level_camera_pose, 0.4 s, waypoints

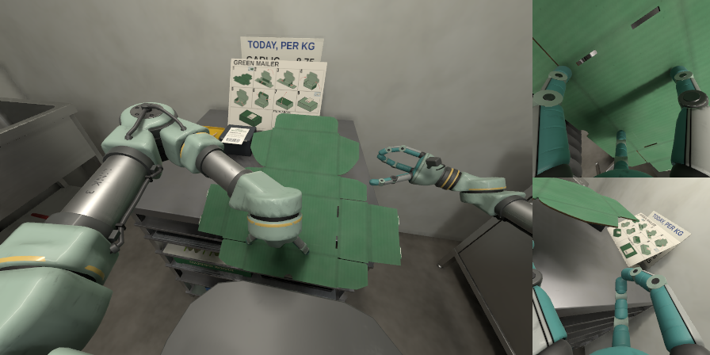R 362 361 507, -75 2 66, 64 -21 74, 70, tips 0 -112 126, 8 4 147, -8 4 147. L 33 439 294, 9 88 46, 17 -47 87, 142, tips 0 82 147, 71 -41 146, -71 -41 147. Base. Head 11 41. Camera 1303, 0 66 75, 100 0 0
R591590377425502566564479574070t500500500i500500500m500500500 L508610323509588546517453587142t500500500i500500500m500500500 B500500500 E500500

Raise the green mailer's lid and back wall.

R567592381425502566564479574070i500499500m500499500 L508611324509588546517453587134t500497501i496502502m503501501 B500501500
